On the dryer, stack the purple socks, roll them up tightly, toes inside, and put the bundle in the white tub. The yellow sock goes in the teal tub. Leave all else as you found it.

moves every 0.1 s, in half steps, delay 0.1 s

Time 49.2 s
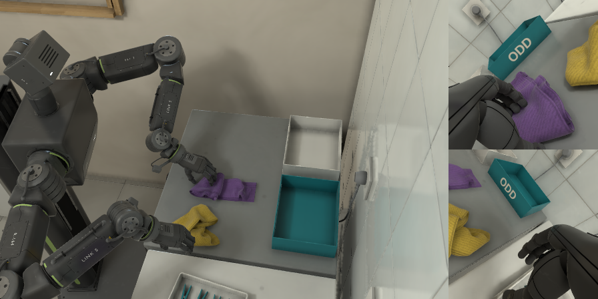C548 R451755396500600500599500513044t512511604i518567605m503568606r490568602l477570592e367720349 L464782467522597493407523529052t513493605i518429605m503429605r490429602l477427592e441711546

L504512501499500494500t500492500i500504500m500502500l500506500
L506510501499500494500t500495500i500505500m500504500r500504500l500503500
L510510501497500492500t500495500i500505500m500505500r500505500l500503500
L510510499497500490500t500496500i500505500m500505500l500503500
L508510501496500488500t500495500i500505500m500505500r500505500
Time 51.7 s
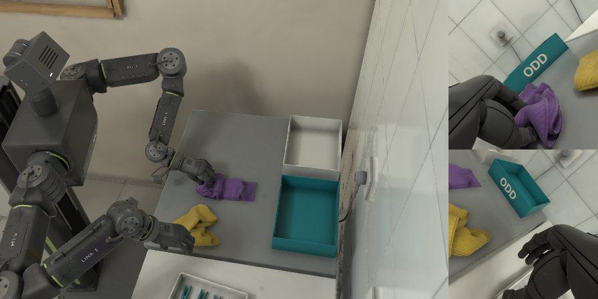C548 R451755396500600500599500513044t512511604i518567605m503568606r490568602l477570592e368721349 L469783466549586485418551525008t514473604i518452606m503453605r489457603l477458592e443719542

Lr500503499
hold
L499504504501500506500i499511497
L497496507505500520500
L495488509507498533500t500485495
L493480511508498543500t500484495m501507498r501504499l500501500e492448517
L493476511509498547500i498511496
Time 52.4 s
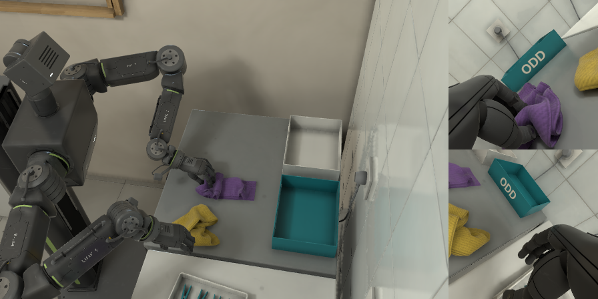C548 R451755396500600500599500513044t512511604i518567605m503568606r490568602l477570592e367721349 L468783467542590487414544526007t514472604i519453606m503453606r489458603l477458592e442716544

L492472511509498547500
L491474509509498547500t500483494i499511496r500503499l500501500
L493474509508498545500m500505498
L495476509508498545500i500511496
L499478508508498545500i499511496e492468499
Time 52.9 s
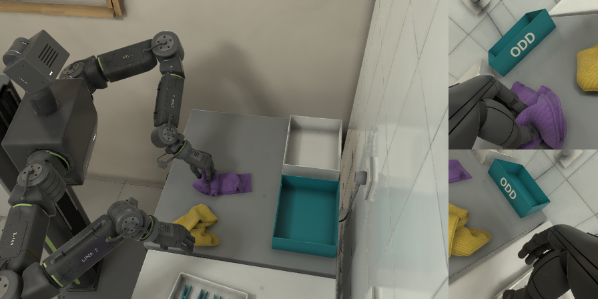C548 R451755396500600500599500513044t512511604i518567605m503568606r490568602l477570592e367720349 L466778469511599494404512526005t514472605i518454606m504456606r489460603l477460592e440706547

L503482508507498546500e493474497
L507484507507496546500t501482494m500505498
L507488505507496548500
L509488505507496548500i499511496
L509490505507496548500m501505498
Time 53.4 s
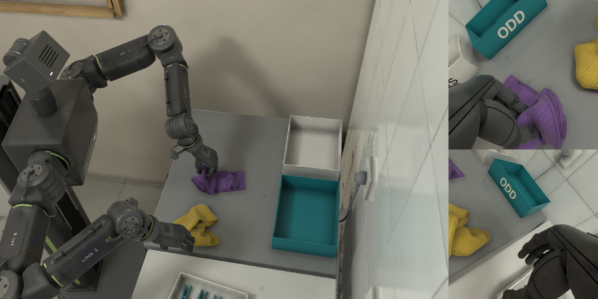C548 R451755396500600500599500513044t512511604i518567605m503568606r490568602l477570592e367720349 L466775470475597500406475523005t514473605i518455606m503456606r489461603l477460592e439702546

L511492505507496546500
L513496504508496545500e511524466
L518498501508498545500e511520452
L524502499510500545500e511518436
L526502496510500545500i498510496e509520424
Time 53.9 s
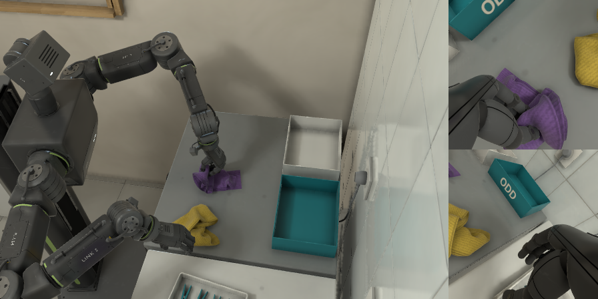C548 R451755396500600500599500513044t512511604i518567605m503568606r490568602l477570592e367720349 L469774471445583505419445519005t514473605i519456606m504457606r489461602l477460592e442706539

L523500495508500539500e508522426
L514500498504500526500t501480493e505520451
Le502508473
hold
hold
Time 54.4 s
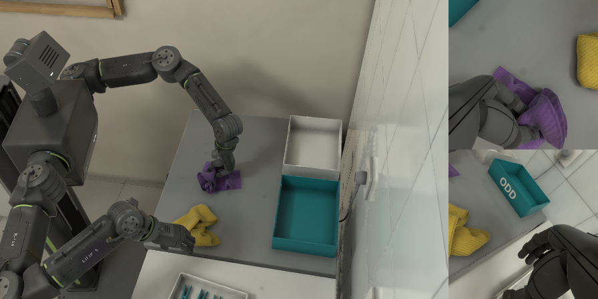C548 R451755396500600500599500513044t512511604i518567605m503568606r490568602l477570592e367720349 L472773470428569508432428516005t514473605i518456606m504457606r489461602l477460592e442709530

hold
hold
hold
L513500504498486502500e501502492
L529502506497474505500e500504486
L544510508497468505500
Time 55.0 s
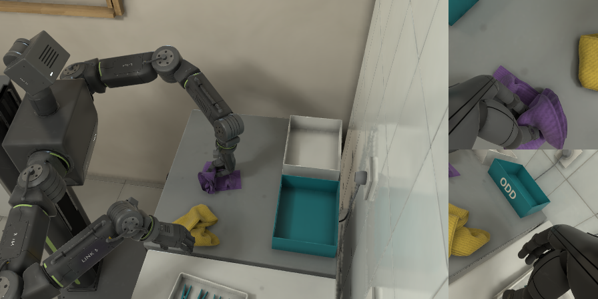C548 R451755396500600500599500513044t512511604i518567605m503568606r490568602l477570592e367720349 L474774470427568503432427512005t514473605i518456606m504457606r489461602l477460592e442709529

L548518507499474504500
L541526506498484500500
L531530506499492494500
L521528505500496484500t500484495i499507497m500502498r500498500l500498500
L512518502502498473500t500491498i499501499m500498499r500494500l499494500
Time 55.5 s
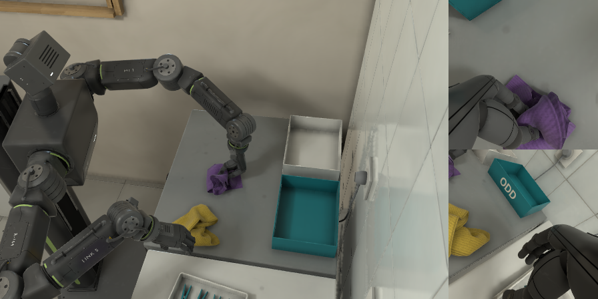C548 R451755396500600500599500513044t512511604i518567605m503568606r490568602l477570592e367720349 L482778471427568494432427505005t513473605i518456606m504457606r489461602l477460592e443713526

L506510501503500465500t499500499i500492500m500491500r499486501l499487501
L502504502503500461500t499496499i500497499m500496500r500492500l500494500
L500502502502502457500t499502499i500493498m500492499r501491500l501491500e497468533
L500500502502502457500t500500499i500497499m500497500r501498499l501496500
L500500500502502455500t500506500i500491499m500493500r501493499l499491500e496480529
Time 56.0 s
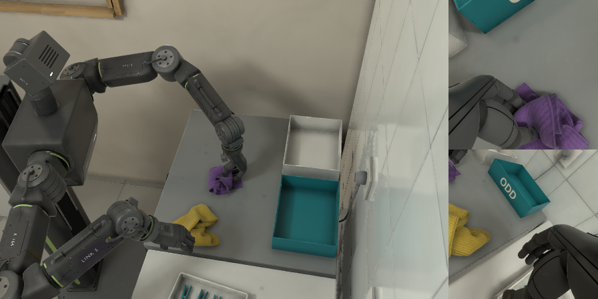C548 R451755396500600500599500513044t512511604i518567605m503568606r490568602l477570592e367720349 L484781471447584495415447504013t512473604i518448605m504448605r489449603l477449592e442708530

L500502500502504455500t500504500i500496500m500498500r500497500l500495500e496484527
L500502500502504455500t500510500i500493501m500493500r500492500l500492500e497494525
L500500500502504455500t500506500i500498501m500497500r500496500l501496500e499498520
L498488500504504455500t500511499i500494501m500492500r500492500l501492500e497496521
L496472499502504455500t500506499i500498500m500497500r500497500l500497500e497492521
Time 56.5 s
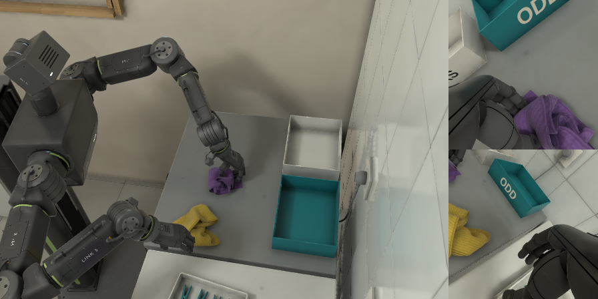C548 R451755396500600500599500513044t512511604i518567605m503568606r490568602l477570592e367720349 L486781471479598498402479506031t512484604i518440605m504440605r489440602l477438592e441704537

L494448499502504455500t501510499i500493500m500493500r500493500l500493500
L492432499502502457500t501511499i500493500m500493500r500492500l500493500
L492444501502502469500t501507500i500493500r500493500
Lt500500501
Lt500496501
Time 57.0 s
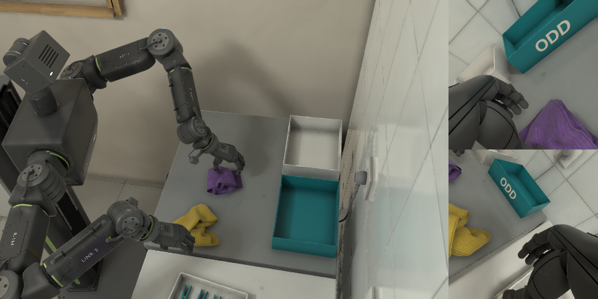C548 R451755396500600500599500513044t512511604i518567605m503568606r490568602l477570592e367720349 L486772470504600500400504507052t513495603i518431606m504431605r489431602l477429592e440699540

L500496502
hold
hold
hold
hold
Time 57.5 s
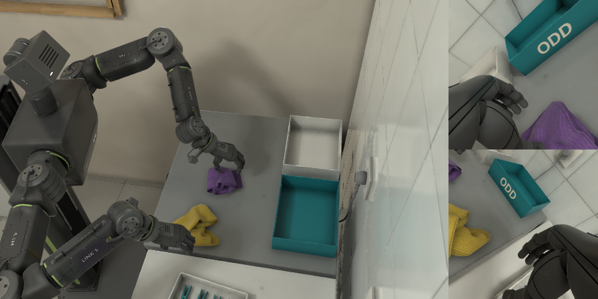C548 R451755396500600500599500513044t512511604i518567605m503568606r490568602l477570592e367720349 L486771470505600500400505507048t513491604i518431605m504431605r489430602l477429592e440699540

hold
hold
hold
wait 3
L470506502500498488500
L442512502499494476500l500499500
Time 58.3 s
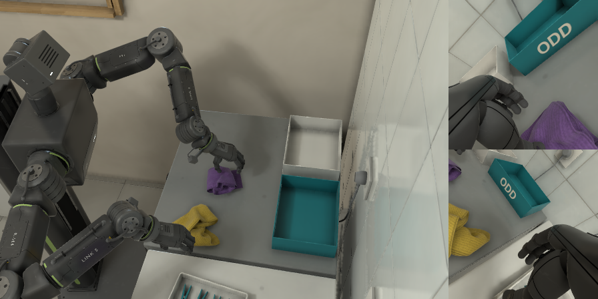C548 R451755396500600500599500513044t512511604i518567605m503568606r490568602l477570592e367720349 L486771470505600500400505507048t513491604i518431605m504431605r489430602l477429592e440699540

L421516501499492466500
L419520501497492466500e505508475
L434528501498494472500e506512471
L454538503497496480500
L474546502
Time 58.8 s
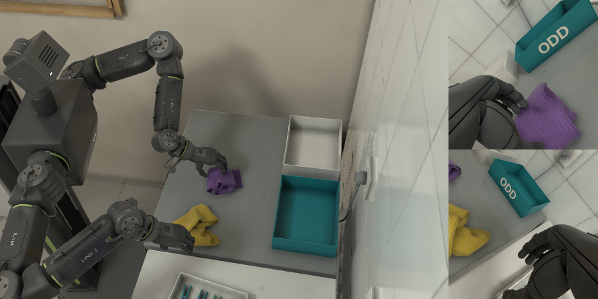C548 R451755396500600500599500513044t512511604i518567605m503568606r490568602l477570592e367720349 L472775471526597500403526503048t513491604i518431605m504431605r489430602l477428592e440699537

L488550502t500497501i500502500m500502500r500502500l500502500
L496540501501500496500t500495500m500501500r500506500l500507500
L502526502501500494500t500498500m500502500r500502500l500501500
L504514501501500492500m500501500r500505500l500504500
L504510501499500492500t500495500i500504500m500502500r500504500l500503500
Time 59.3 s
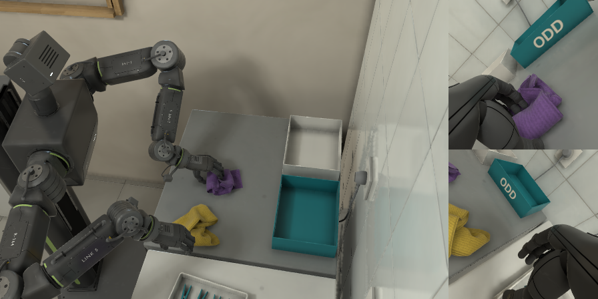C548 R451755396500600500599500513044t512511604i518567605m503568606r490568602l477570592e367721349 L471783470532595499405532502044t513488604i518431605m504432605r489433602l477431592e442706534

L507510503501500492500t500490499i500506499m500503499e502508488
L508510503501500492500r500503500l500503499e502506488
L508508503501500492500t501487498i500509499m500505499r500504500l500503500e500496484
L506504501499500492500t501490498i500508499m500505500r500504500l500503500e500496484
L506502501499500492500t500491498i500508499m500505500r500504500l500503500e498490484
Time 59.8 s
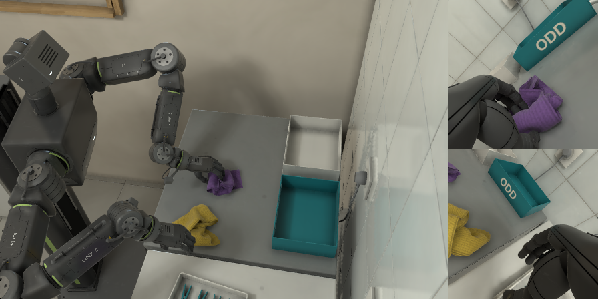C548 R451755396500600500599500513044t512511604i518567605m503568606r490568602l477570592e367720349 L473783470537593499407537502025t514475603i518438605m503437604r489439602l477438592e442706531

L506502501t500494499i499508499m500505500r500505500l500504500e498492486
L506502501501500494500t500495499m500505500l500504500e498492486
L507502503t500495499i500507499r500504500e498494486
L507502503499500494500t500494499i500507499m500504500r500504500l500503500e498492486
L506500501499500494500i500507499e498492486
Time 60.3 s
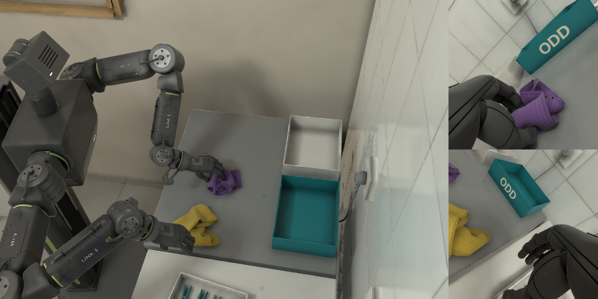C548 R451755396500600500599500513044t512511604i518567605m503568606r490568602l477570592e367721349 L474783470542591499409542502018t513472602i518442604m503441604r489443602l477442592e442704529

L506502501t501493498m500504499l500502500e498494484
L506502501499500496500i500507499r501503500l500502500e498494486
Lt501493498m500504500l500502500
hold
Lt500492498i500507499r500503499l500501500
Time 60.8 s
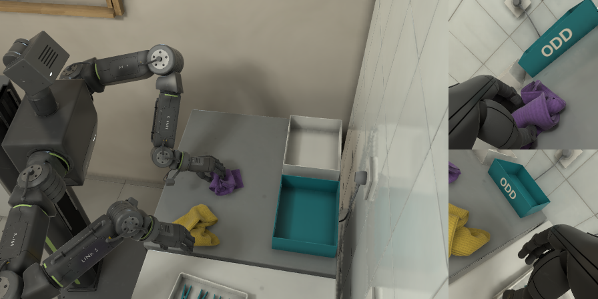C548 R451755396500600500599500513044t512511604i518567605m503568606r490568602l477570592e367721349 L475783470545589499411545502015t514471602i518444605m503444605r490446603l477445592e441703526

Lm500504499l500502500
L500502502t500491498i500508499
Li499508498r500503500
Lm500504499l500501500
Lt500490497i499508498m500505499r500504500l500502500
Li500508498
hold
Li500509498
Lt501489497
L501502504500500502500
L499498504500500514500m501505498r501503499
L495492507500500530500i500509497r501504499l501501500
L493486507498498543500t500489496
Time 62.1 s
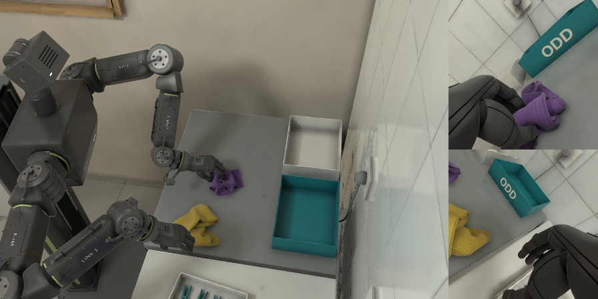C548 R451755396500600500599500513044t512511604i518567605m503568606r490568602l477570592e367721349 L475782470542591499409542502013t514471604i517445606m503446605r489449603l476449592e441701528

L491482507497498547500m500505499
L489478506497498549500r500503499e495488553
L488478504497500549500e498502555
L493478505497500549500t500488496e499508549
L499482504497500549500e499508535
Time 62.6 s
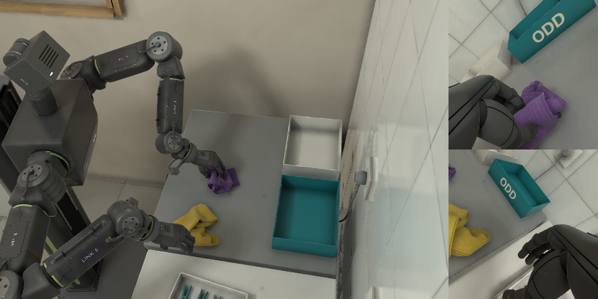C548 R451755396500600500599500513044t512511604i518567605m503568606r490568602l477570592e367720349 L473780471513599499401513500012t514471604i518446605m503447605r490451603l477450592e440698536

L505484503497498549500e499506522
L510488503497498549500i500508498m500504499l500501500e502510512
L514488502495498549500e503516508
L518490501495498547500r500502500
L519492503497498547500i499508498
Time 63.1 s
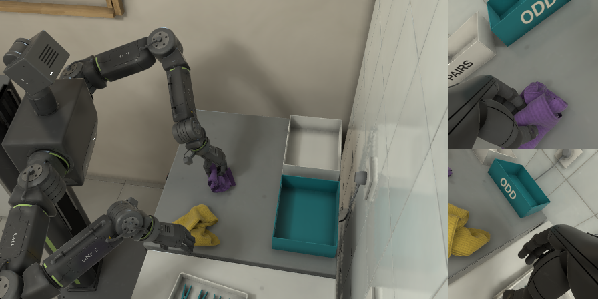C548 R451755396500600500599500513044t512511604i518567605m503568606r490568602l477570592e367720349 L473777472478598497402478499011t514471604i518447605m503448605r490451602l477451592e440700541

L521494503497498547500t500487496
L527498502497498549500
L535502503497500549500i500508498m500504499r500502499l500501500
L541510502499500549500t500486495e512552432
L545516504498500545500i500509498e510552414
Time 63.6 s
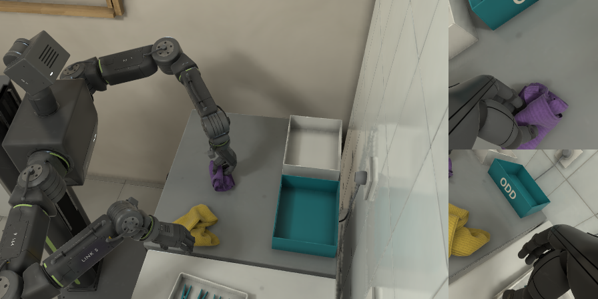C548 R451755396500600500599500513044t512511604i518567605m503568606r490568602l477570592e367720349 L478776472446584495416446498011t514471604i517448605m503449605r489452603l477452592e442708538

L543522502498500531500m501504498r500502500l500501500e504540415
L536524501500500512500e498524432
L527518502500500488500t500489497i500507498m500503499r500501500l500499500
L517508504502500469500t499496499i500502499m500499500r500497500l500495500
L509502505504500459500t499504500i500496500m500495501r500493499l500492500
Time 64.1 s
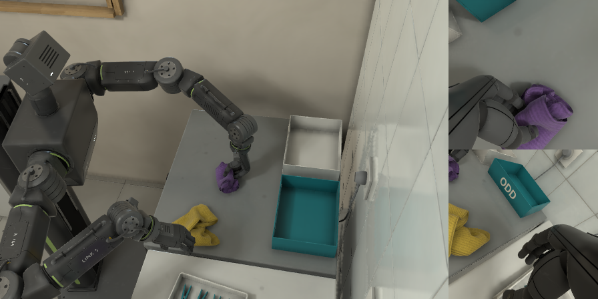C548 R451755396500600500599500513044t512511604i518567605m503568606r490568602l477570592e367720349 L485780472431572494428431499010t514472604i518449606m504450605r489453603l477453592e443715524

L503502504504500455500t499501500i500498500m500498500l500494500
L502502502503500453500t499506500i500493500m500494500r501491499l500491500e495466537
L502502502503502453500t499501500i500498500m500499500r500497500l500497500e497478535
L502502502503502453500t499506499i500493500m500494500r500494500l500493500e497486533
L502500500503502451500t499501499i500499500m500499500r500499500l500499500e498490527
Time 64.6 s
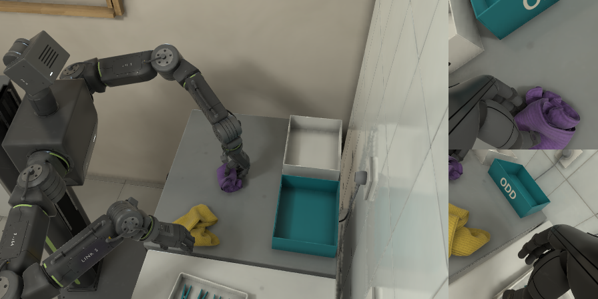C548 R451755396500600500599500513044t512511604i518567605m503568606r490568602l477570592e367720349 L488781472457590497410456497023t513479605i518444605m503444605r490443602l477442592e442707531

L498488500503502451500t499506499i500494500m500494500r500494500l500494500e496488527
L494470501503502451500t500502499i500498500m500498500r500498500l500498500e494484529
L490450501501502451500t500506499i500492500m500493500r500493500l500492500e493482533
L488434500501502451500t500511499i500489500m500489500r500489500l500489500e492478529
L490442499501502464500t500513499i500489500r500489500l501491500
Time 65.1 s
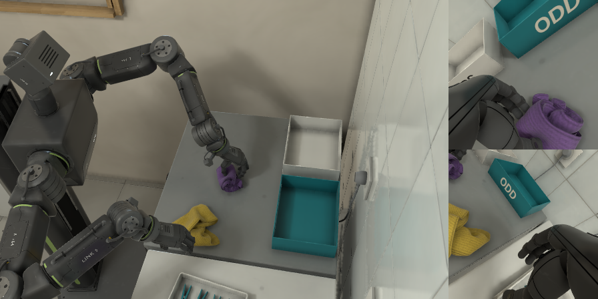C548 R451755396500600500599500513044t512511604i518567605m503568606r490568602l477570592e367720349 L489776472492600500400492498039t512488604i518437606m503437605r489437602l477434592e441702539

Lt500507501
Lt500500501l500498499
Lt500496501m500499500
hold
Ll500499500
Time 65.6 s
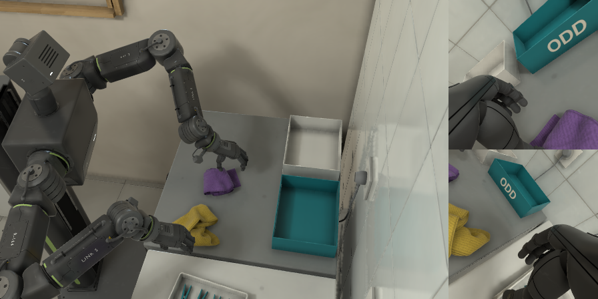C548 R451755396500600500599500513044t512511604i518567605m503568606r490568602l477570592e367720349 L488770472505600500400505499055t512495604i518428606m503428605r489428602l477427592e440701540

hold
hold
L498498502
hold
hold
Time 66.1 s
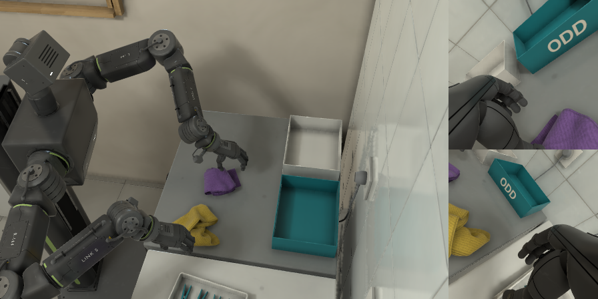C548 R451755396500600500599500513044t512511604i518567605m503568606r490568602l477570592e367720349 L488770472505600500400505499053t512494604i518428605m503428605r489427602l477426592e440701540

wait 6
L469506496501498492500t501498500m500501500r500501500l500501500
L442512490500496484500i500502500r500502500l500502500
L419516487501494478500t501495500
L413518484500494474500t500498500m500502500r500502500l500502500e500490460
L415522486501494476500t500496500l500501500e496476444
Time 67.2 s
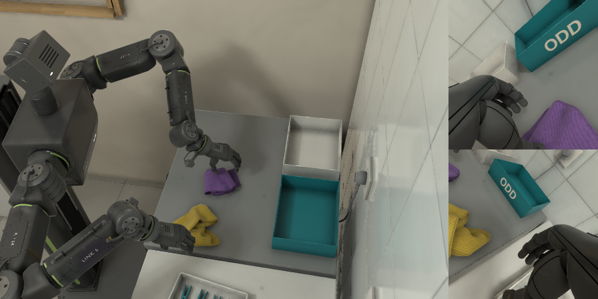C548 R451755396500600500599500513044t512511604i518567605m503568606r490568602l477570592e367720349 L480772470514599501401514497049t513491604i518429605m503429605r489429602l477428592e440700538

L425528486501494478500t500501500i500501500e494474432
L446538492e494484432
L467546497501498492500t500501500i500502500m500501500r500501500l500501500e498498442
L484548500501498496500e499506454
L494542503501500496500t500497500i500502500m500503500r500503500l500503500
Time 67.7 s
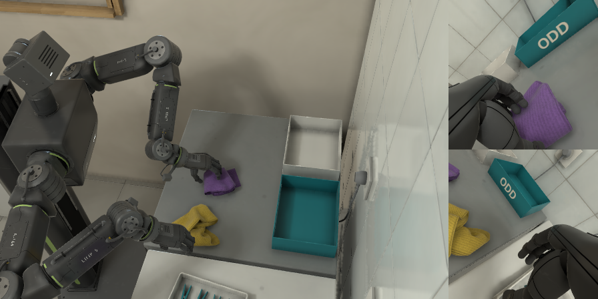C548 R451755396500600500599500513044t512511604i518567605m503568606r490568602l477570592e367720349 L469778468526597502404526494048t513490604i518430605m503431605r489430602l477429592e440697527

L500528502501500494500m500501500r500506500l500506500
L503516504501500492500t500492500i500504500m500502500
L505510503501500492500t500496500i500505500m500505500
L508510503501500492500t500496500i500505500m500505500r500505500l500504500
L510508503501500492500t500497500i500505500m500505500r500505500
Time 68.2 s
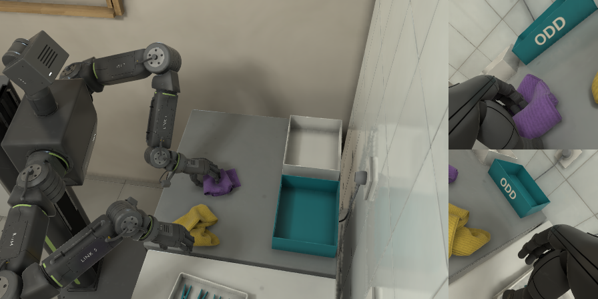C548 R451755396500600500599500513044t512511604i518567605m503568606r490568602l477570592e367720349 L469783468531595502405531494039t513485604i518434606m503434605r489435602l477435592e440699522

L508508503501500492500i500506500m500505500r500505500l500505500
L508508503t500497501i500506500m500505500r500505500l500504500
L508506503499500494500t500495501i500506500m500505500r500505500l500505500
L508506503499500494500t500497501i500506500m500505500r500505500l500504500
L508506503501500494500t500494500i500507500m500505500r500505500l500505500
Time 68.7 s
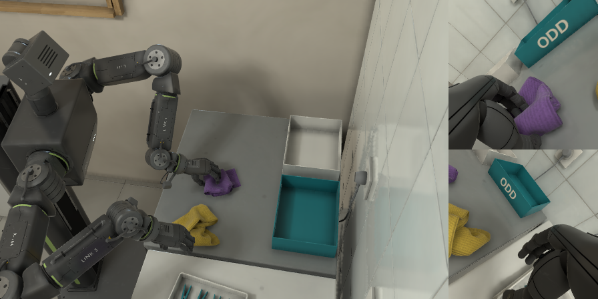C548 R451755396500600500599500513044t512511604i518567605m503568606r490568602l477570592e367720349 L470783468535594502407535494027t513480605i518441606m503440605r489442602l477442592e440700522

L508504503501500494500i500507500m500505500r500505500l500505500
L508504503501500494500t500495500i500508499m500505500r500505500l500505500e498500488
L507504503t500494500i500508499m500505500r500505500l500505500e498498488
L507502503499500496500t500493499i500508499m500505500r500506500l500505500e499498490
Lt499497499i500502499m500505500r500506500l500505500
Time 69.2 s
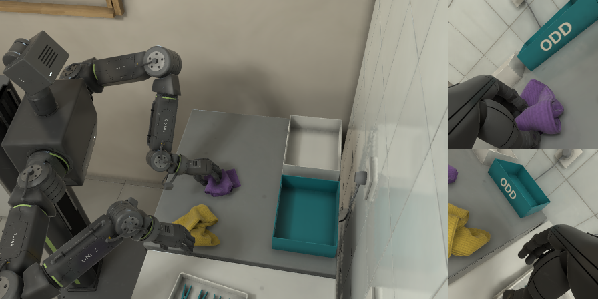C548 R451755396500600500599500513044t512511604i518567605m503568606r490568602l477570592e367720349 L472783468539592503408539494019t513478605i518447606m503446605r489448602l477449592e440700520

L503502504500500502500m500505500r500506500l500505500
L499496504498500514500m501506500r501507499l500505500
L494490503496498527500m501506500r501507499l500505500
L490484503495498537500m500502499r501503499
L486480504494498543500t500490498i499504499m500503498r500501499l501498500e500488555
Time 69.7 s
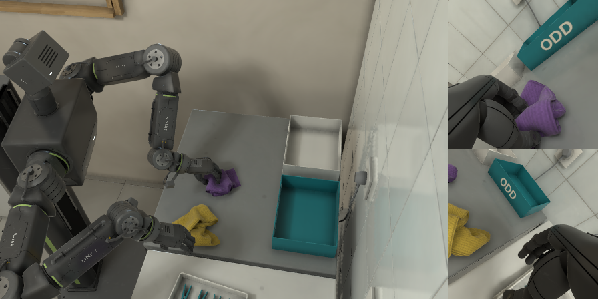C548 R451755396500600500599500513044t512511604i518567605m503568606r490568602l477570592e367720349 L472782468534594502406534494017t513479605i518448605m503451606r489454603l476456592e440698522

L486476504493498548500t501484496i499507498m500504498
L486474504493498548500t501481495i499508498m501505498
L493474505493498548500i500508498
L499478504491498548500m500506498r500502500
L509482505491498548500t501484495i500508498l500501500
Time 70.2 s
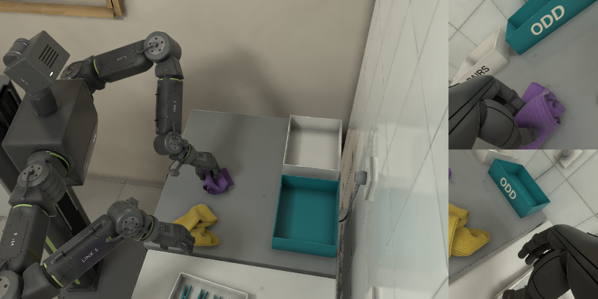C548 R451755396500600500599500513044t512511604i518567605m503568606r490568602l477570592e367720349 L469778469500600499400499491011t513474605i518450605m504451606r489455602l477454592e439696534

L515486504491498548500
L521488505491496548500i499508497m501507497r500502499
L523490505491496548500i499509497r501502499l500501500
L523492507493496548500t501483494e508530501
L525492507493498548500e509532491
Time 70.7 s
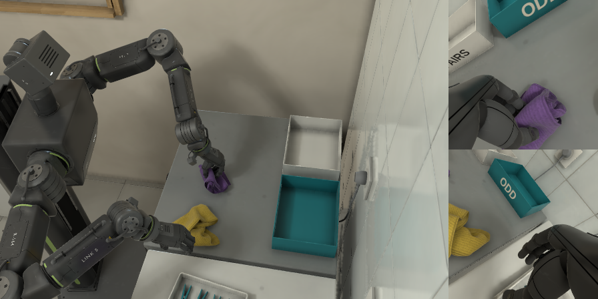C548 R451755396500600500599500513044t512511604i518567605m503568606r490568602l477570592e367720349 L471775469469595493406468489011t513474605i517451605m504452606r489456602l477455592e440700539

L533496507493498548500r500502500e511540478
L541504506493498548500e513552464
L549510507492500546500e512556446
L552518509494500541500e512562428
L550528509495500533500m500506498e505556419
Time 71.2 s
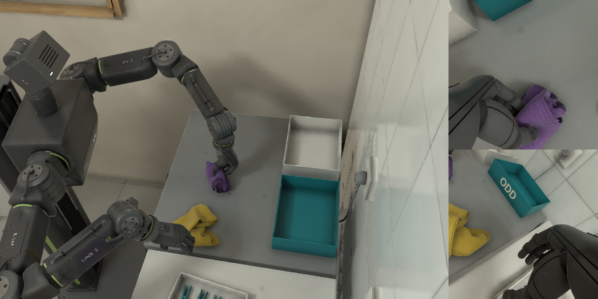C548 R451755396500600500599500513044t512511604i518567605m503568606r490568602l477570592e367720349 L478775470439578488422438490010t513474605i517451605m504452606r489457603l477456592e442708534

L546534508495500523500e496546414
L531524506e496526430
L517512504l500501500
hold
L501500504
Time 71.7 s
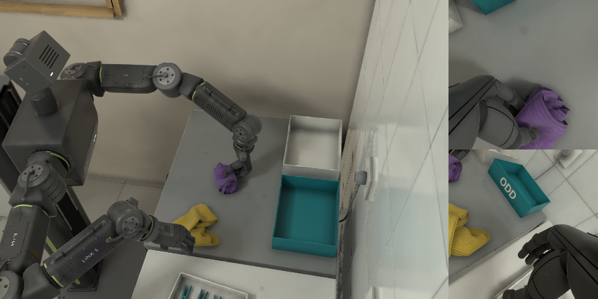C548 R451755396500600500599500513044t512511604i518567605m503568606r490568602l477570592e367720349 L486780471426566486434425492010t513474605i517451605m504452606r489457603l477456592e442716519

hold
hold
hold
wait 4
L503500504503500490500t501483495l500499500
L511500505505500477500t500489497i500504498m500502498r500497500l499496500e499484524
